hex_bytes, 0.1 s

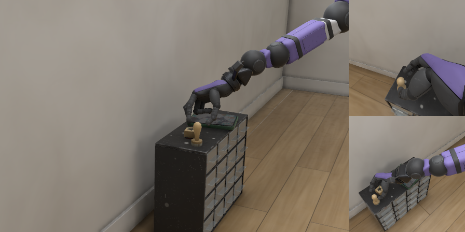R 82 459 1401, -24 79 -57, -92 0 39, 42, tips 15 18 122, 24 74 123, 6 75 123, -9 31 78, -19 32 71. Camera 831, 1 31 95, 100 -3 0

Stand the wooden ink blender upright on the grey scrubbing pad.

8017FC83C800800800B2E80180F8008007E28008007D3800800800800800800800
